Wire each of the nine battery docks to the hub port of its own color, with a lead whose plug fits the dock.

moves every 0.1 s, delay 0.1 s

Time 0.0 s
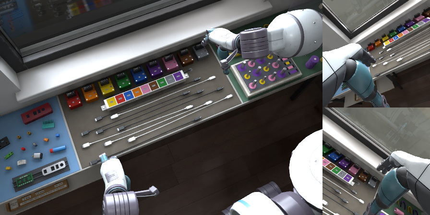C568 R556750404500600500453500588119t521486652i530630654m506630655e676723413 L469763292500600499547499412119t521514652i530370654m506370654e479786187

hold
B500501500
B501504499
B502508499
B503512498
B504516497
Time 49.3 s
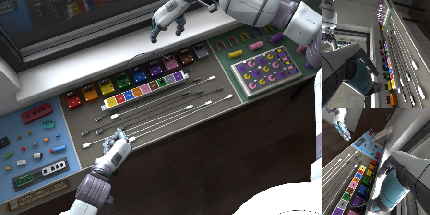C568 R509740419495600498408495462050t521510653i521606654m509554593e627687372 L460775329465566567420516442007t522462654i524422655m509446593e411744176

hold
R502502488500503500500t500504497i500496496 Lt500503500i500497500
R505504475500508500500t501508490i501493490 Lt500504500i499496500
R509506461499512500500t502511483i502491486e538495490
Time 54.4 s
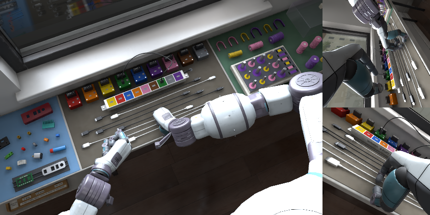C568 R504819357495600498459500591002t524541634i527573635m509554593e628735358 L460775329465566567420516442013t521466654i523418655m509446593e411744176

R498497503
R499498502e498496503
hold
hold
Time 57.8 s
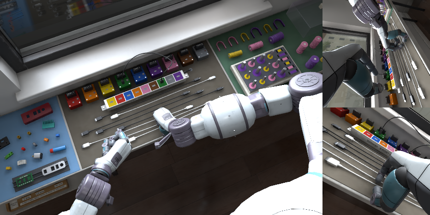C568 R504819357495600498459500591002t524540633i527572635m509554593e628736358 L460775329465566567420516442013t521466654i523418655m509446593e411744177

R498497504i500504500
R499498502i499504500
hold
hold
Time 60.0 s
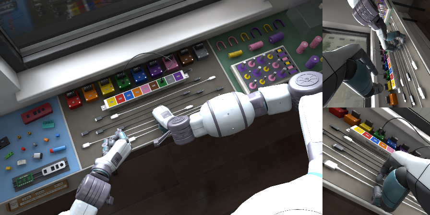C568 R503818359495600498459500591003t524541633i526574636m509554593e627735358 L460775329465566567420516442013t521466654i523418655m509446593e411744176

hold
hold
hold
hold
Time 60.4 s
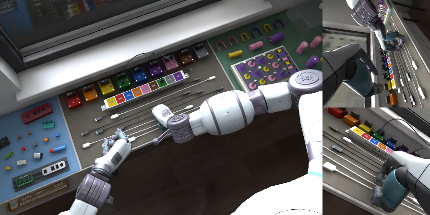C568 R503817360495600498459500591004t524541633i526576635m509554593e627733359 L460775329465566567420516442013t521466654i523418655m509446593e411744177

R490500495 L491500496500497500500
R480499489 L481500492500494500500
R470499484e469508501 L471500488500491500500
R466499482e464508501 L466500486500489500500
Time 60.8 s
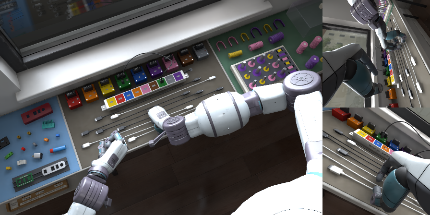C568 R497817357495600498459500591004t524541633i526576635m509554593e623735359 L454775327461566564423516438013t521466654i523418655m509446593e411743174

R466499482e465509499 L471500487500490500500
R472500483e470509498 L480501491500493500500
R483503487 L490500496500496501500
R494508489
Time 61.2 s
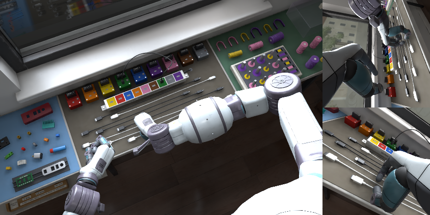C568 R484817349495600498459500591004t524541633i526576635m509554593e608739359 L443775322454566559432516429013t521466654i523418655m509446593e414741165

R500507494
hold
hold
hold
hold
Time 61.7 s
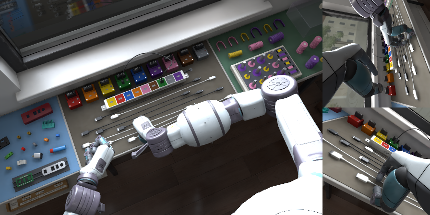C568 R483819347495600498459500591004t524541633i526576635m509554593e606741357 L443775322453566559432516428013t521466654i523418655m509446593e415742165

R501502499
R501503497
R502504496 L500500500
R501503497
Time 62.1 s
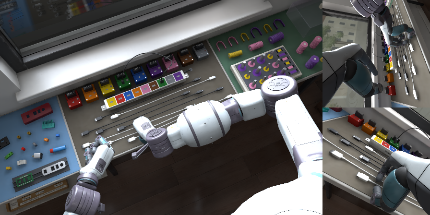C568 R484819347495600498459500591004t524541633i526576635m509554593e606741357 L443775322453566559432516428013t521466654i523418655m509446593e415742165

R501504498
R500500500
hold
R500500500
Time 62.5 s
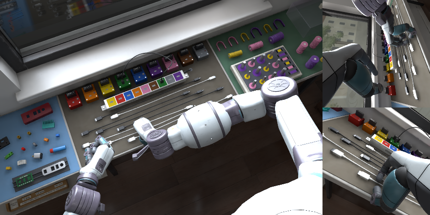C568 R484820346495600498459500591004t524541633i526577635m509554593e606742357 L443775322453566559432516428013t521466654i523418655m509446593e415742165

hold
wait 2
R503500499499499500500
R507500499i500499500
R513500503
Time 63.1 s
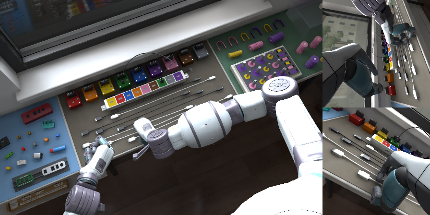C568 R485820346495600497459500591004t524541633i526576635m509554593e607742357 L443775322453566559432516428013t521466654i523418655m509446593e415742165

R518500507
R522500510e523492502
R524500511e524491502
R524500511i500501500e525491502
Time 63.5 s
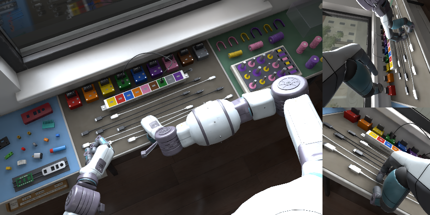C568 R493820349495600497459500591004t524541633i526576635m509554593e614740357 L443775322453566559432516428013t521466654i523418655m509446593e415742165

R523501510e524492501
R520500509
R517500508
R510500504
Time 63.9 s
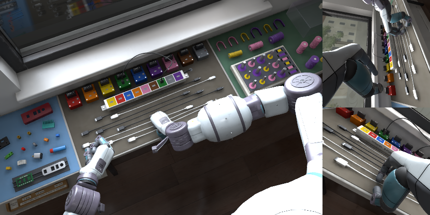C568 R502820353495600497459500591004t524541633i527576635m509554593e624737358 L443775322453566559432516428013t521466654i523418655m509446593e415742165

R504500502
hold
hold
hold
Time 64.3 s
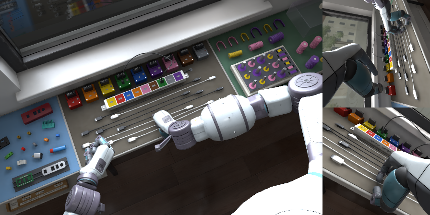C568 R504820354495600497459501591004t524541633i527576635m509554593e627736357 L443775322453566559432516428013t521466654i523418655m509446593e415742165

hold
R500501500
R500502500
R500503500
R500500500
Ri500500501
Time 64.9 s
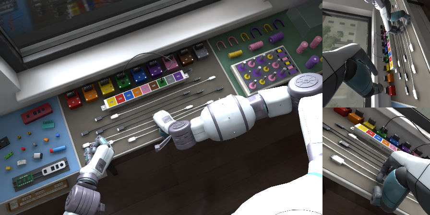C568 R504820354495600497459500591004t524541633i527576635m509554593e627736357 L443775322453566559432516428013t521466654i523418655m509446593e415742165

hold
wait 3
Rt500502500i500498500
R500501499t500505500i500495500
hold
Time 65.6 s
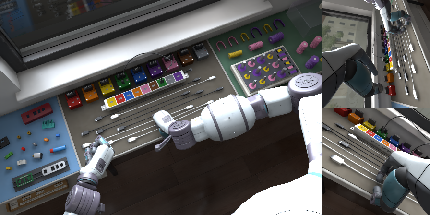C568 R504820354495600497459501591003t524541633i527575636m509554593e627736357 L443775322453566559432516428013t521466654i523418655m509446593e415742165

R500500498t500504500i501495500
R501500498t500503500i501495500
Rt500503500i501495500
Rt500504500i500495500
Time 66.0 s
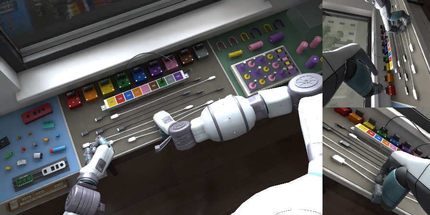C568 R504820353495600497459501591000t524546633i528569636m509554593e627736357 L443775322453566559432516428013t521466654i523418655m509446593e415742165

Rt500504500i500495500
Rt500504500i501495499
Rt500505499
R500501499t500502499i500499499
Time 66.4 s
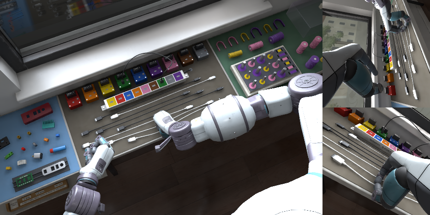C568 R504820353495600497459501591000t524549634i528565636m509554593e627736357 L443775322453566559432516428013t521466654i523418655m509446593e415742165

R500499499t500504497i500496497m500500499
R500497500t501508495i502492495m500499496
R503489502500499500500t502511493i503488493
R507480504m500500496
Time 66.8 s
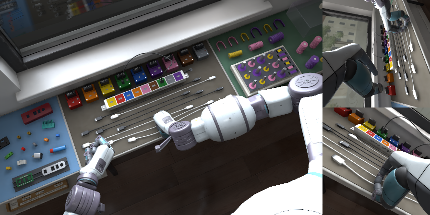C568 R504819353495600497458501591000t525549634i528566636m509554591e628736357 L443775322453566559432516428013t521466654i523418655m509446593e415742165

R516471509501497500500m500500496e521477506
R526465513500494500500m500500496e533468506
R532460518500492500500m500500496e542462503
R535460519500492500500m500500496e545461499 L501500500
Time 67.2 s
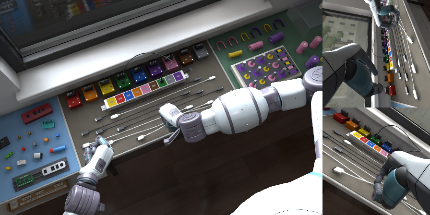C568 R512806357495600498453500588000t524549634i528565636m509554586e636727359 L443775322453566559432516428013t521466654i523418655m509446593e415742165

R535460519500490500500i502489493m500500496e546459495 L508500503500501500500
R535461518500489499500m500500496e547459491 L518501508500503500500
R536462517500486499500e548459486 L529501514500506500500
R538464516500483500500m500501498e549458482 L539501518500508500500
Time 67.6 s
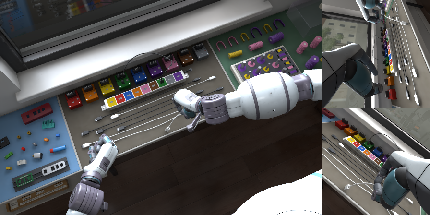C568 R527788365496600498440499580000t524549634i528565636m509554581e656711357 L448775325455566560430516430013t521466654i523418655m509446593e415744167

R539466515500482500500m500502498 L546502521500509500500
R538467515500481500500 L548502521499509500500
R536467515500481500500 L547500521500510500500
R536468514500481500500 L547501521500510499500
